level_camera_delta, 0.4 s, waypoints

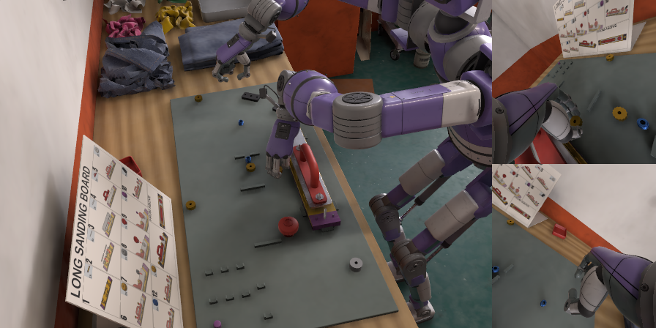R -88 754 1120, 0 100 0, -98 0 -19, 13, tips 17 27 106, 17 67 108, 6 43 74, -10 40 66. L 26 860 863, 0 100 0, 33 0 94, 18, tips 15 -31 124, 24 -63 125, 6 -63 125, -10 -42 56. Base. Camera 915, -5 70 72, 100 7 0

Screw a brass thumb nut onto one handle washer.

R500500500500500500501t500500500i500500500m500500499r500500500 L502475465500501500485t502485495i499508497m501508496r500500500 B500500500
